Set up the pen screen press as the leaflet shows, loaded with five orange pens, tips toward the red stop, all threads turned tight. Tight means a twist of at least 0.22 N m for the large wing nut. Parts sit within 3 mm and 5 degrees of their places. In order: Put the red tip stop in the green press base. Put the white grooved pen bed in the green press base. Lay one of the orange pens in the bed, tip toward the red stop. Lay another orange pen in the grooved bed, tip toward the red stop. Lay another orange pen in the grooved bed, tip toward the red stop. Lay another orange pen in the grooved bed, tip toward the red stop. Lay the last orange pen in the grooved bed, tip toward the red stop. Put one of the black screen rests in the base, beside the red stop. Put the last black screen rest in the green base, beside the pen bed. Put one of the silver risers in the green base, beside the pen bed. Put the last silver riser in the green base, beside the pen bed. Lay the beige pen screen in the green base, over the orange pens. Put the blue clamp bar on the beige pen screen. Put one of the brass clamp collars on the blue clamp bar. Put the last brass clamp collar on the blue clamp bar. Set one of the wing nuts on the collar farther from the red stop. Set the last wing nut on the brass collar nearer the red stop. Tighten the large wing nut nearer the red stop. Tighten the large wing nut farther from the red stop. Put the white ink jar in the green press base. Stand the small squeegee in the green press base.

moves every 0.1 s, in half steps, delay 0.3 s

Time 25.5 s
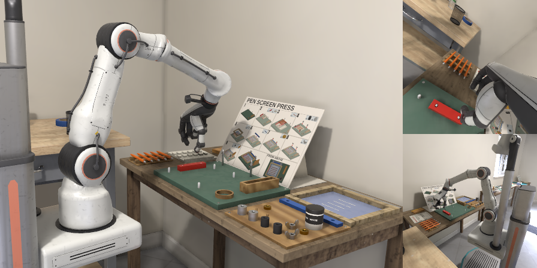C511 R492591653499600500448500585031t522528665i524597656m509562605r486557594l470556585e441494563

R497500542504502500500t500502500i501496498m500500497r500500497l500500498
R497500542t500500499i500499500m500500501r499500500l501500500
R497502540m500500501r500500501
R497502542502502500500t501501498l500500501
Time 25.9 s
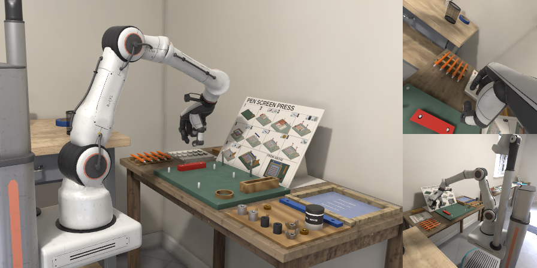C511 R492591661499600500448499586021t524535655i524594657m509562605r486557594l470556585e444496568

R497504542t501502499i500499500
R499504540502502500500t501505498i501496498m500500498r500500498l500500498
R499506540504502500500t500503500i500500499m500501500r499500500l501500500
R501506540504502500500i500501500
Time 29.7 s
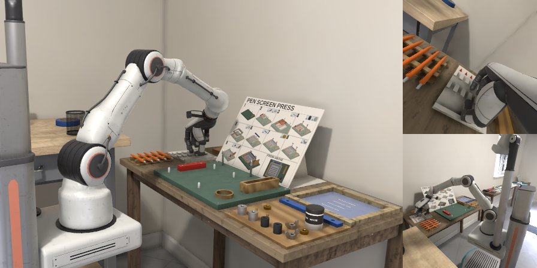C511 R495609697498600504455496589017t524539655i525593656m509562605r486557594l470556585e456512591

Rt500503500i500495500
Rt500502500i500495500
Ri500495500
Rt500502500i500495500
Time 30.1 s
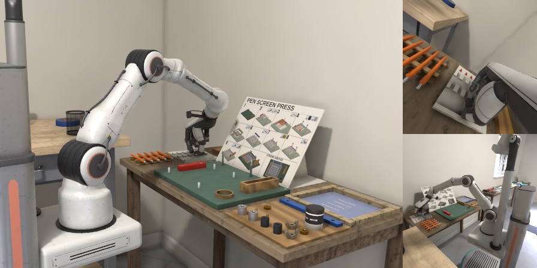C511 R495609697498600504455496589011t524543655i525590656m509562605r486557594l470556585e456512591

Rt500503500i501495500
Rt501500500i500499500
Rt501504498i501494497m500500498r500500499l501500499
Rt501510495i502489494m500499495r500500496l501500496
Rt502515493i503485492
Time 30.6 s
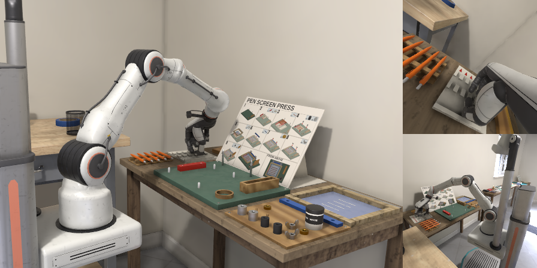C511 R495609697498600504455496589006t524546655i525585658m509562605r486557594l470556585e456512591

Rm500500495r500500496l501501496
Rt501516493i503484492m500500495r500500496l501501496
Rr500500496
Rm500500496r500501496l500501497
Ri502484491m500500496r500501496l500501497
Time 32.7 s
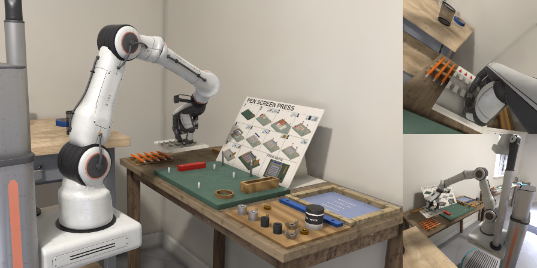C511 R483591670497600505453495588007t524546655i525584658m509564589r485561579l469559572e440494566

R553504398
R555506400496498500500
R555508404
R557512405494498502500
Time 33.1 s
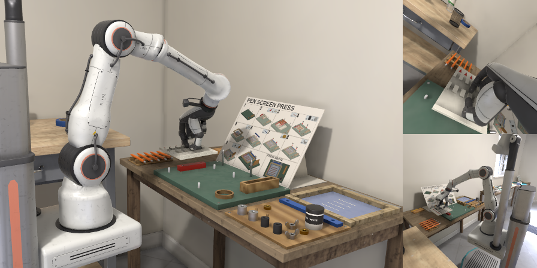C511 R491591647497600505451494587007t524546655i525584658m509564589r485561579l469559572e438492558

R556514412
R541516435496498500500
R525516458
R512508479
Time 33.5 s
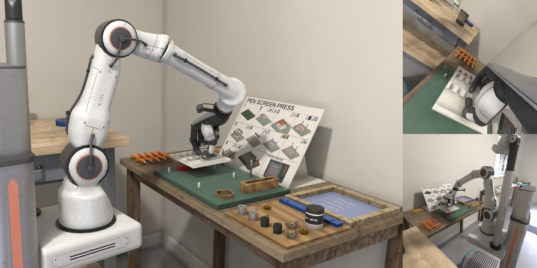C511 R504593624496600504450495586007t524546655i525584657m509564589r485561579l469559572e441493554

hold
hold
hold
hold
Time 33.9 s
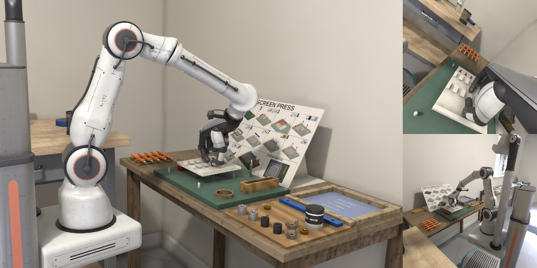C511 R510597614496600503449495586007t524546655i525584658m509564589r485561579l469559572e445494553

R498498500
R498500500
hold
hold
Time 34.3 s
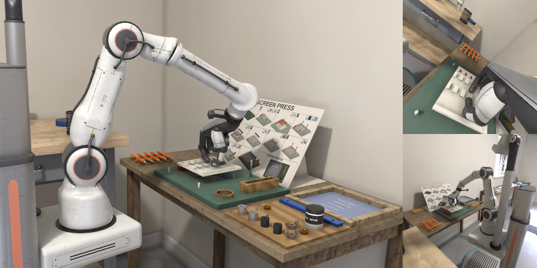C511 R510597613496600502449496586007t524546655i525584658m509564589r485561579l469559572e445494553

hold
R500502500498500502500
R500506500496500504500
R500510502496500504500
R500508502496500504500
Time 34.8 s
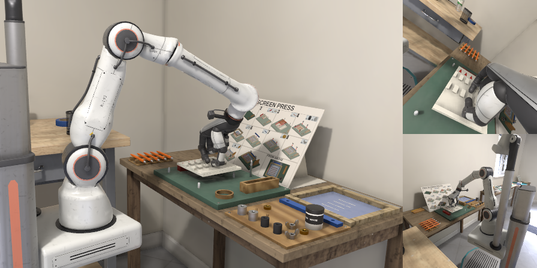C511 R510597614496600502449496586007t524546655i525584658m509564589r485561579l469559572e445494553

hold
hold
hold
R498498498
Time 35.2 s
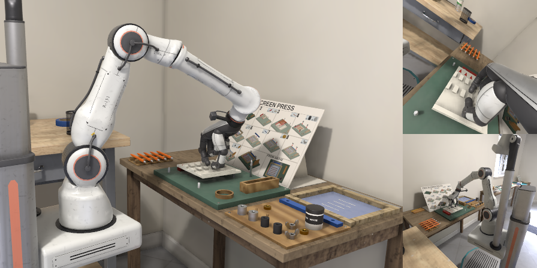C511 R510600614492600499449497586007t524546655i525584658m509564589r485561579l469559572e448495555

hold
R498498496
R498498496500502502500
hold
hold
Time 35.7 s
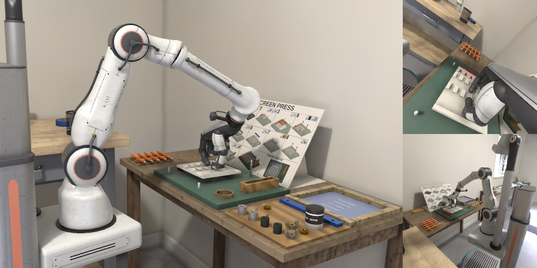C511 R510600614492600499449497586007t524546655i525584658m509564589r485561579l469559572e448495555

hold
hold
R500500500
R500506500
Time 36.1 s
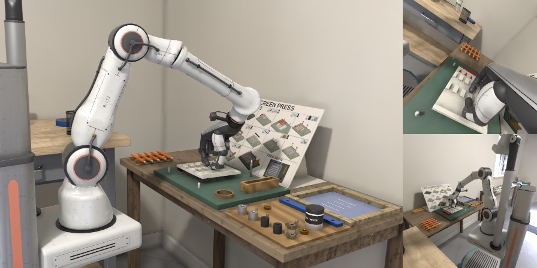C511 R510600614491600499450497587007t524546655i525584658m509564589r485561579l469559572e449495555

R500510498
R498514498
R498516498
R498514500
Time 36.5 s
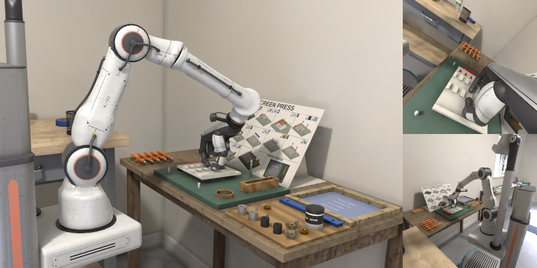C511 R510601614492600498450497587007t524546655i525584658m509564589r485561579l469559572e449495555

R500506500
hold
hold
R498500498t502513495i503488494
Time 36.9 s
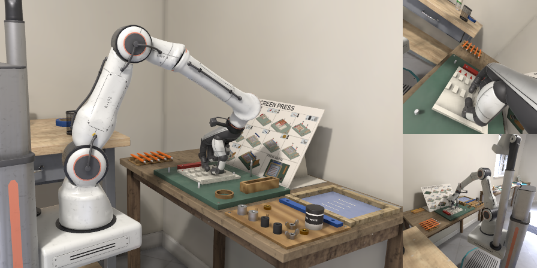C511 R510604614491600498450497587007t524546655i525584658m509564589r485561579l469559572e450496556

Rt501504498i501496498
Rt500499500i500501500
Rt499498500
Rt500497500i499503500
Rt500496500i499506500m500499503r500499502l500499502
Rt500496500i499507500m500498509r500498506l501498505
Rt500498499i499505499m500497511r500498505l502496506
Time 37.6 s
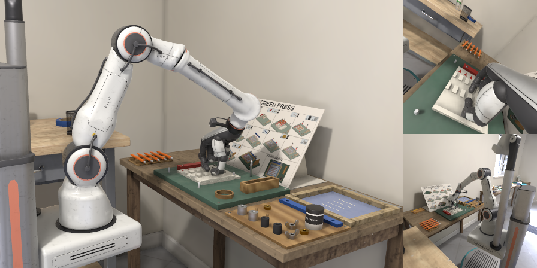C511 R510605614491600499450497587009t524545655i525585657m509564589r485561579l469559572e451496556

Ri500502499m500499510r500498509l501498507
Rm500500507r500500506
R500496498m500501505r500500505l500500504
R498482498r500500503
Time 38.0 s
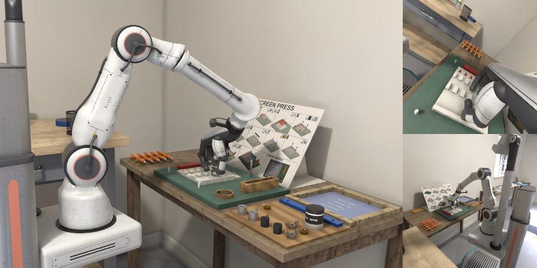C511 R510605614491600499450497587015t524541655i524592657m509562597r486559584l469557576e451496556

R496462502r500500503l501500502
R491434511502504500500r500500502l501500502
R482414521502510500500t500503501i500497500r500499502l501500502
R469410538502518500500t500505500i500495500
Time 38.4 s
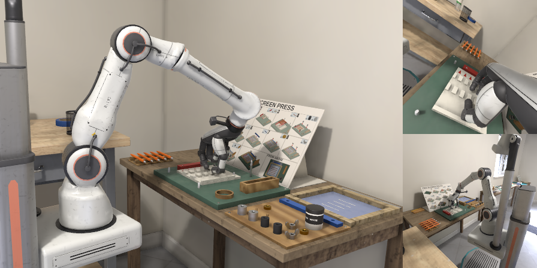C511 R510602614491600499450497587015t524541654i524592656m509562605r486558591l469556582e450496555

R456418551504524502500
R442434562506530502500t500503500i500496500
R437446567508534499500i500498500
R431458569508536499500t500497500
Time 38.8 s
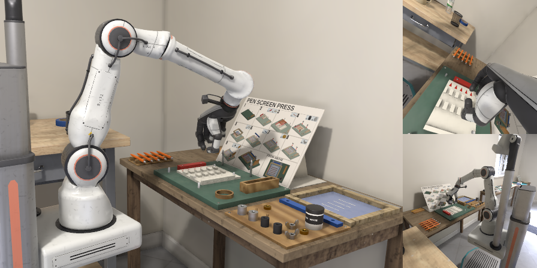C511 R505585620492600501459496591010t524544654i525589657m509562605r486557594l470556584e440492553

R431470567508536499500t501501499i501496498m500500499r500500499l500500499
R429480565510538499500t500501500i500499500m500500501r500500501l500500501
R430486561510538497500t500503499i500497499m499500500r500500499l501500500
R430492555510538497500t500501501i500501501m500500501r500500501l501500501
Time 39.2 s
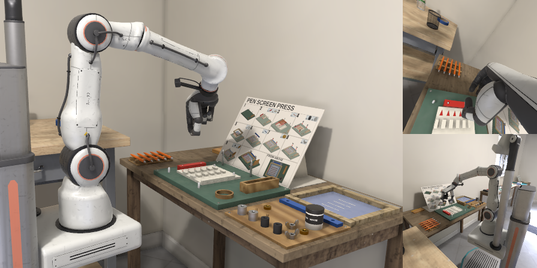C511 R491574636492599507483492598009t524545654i525587657m509562605r486557594l470556584e424489547

R436498551510536495500i500501500
R443502542508532495500
R452504534506526498500
R458504529506524498500
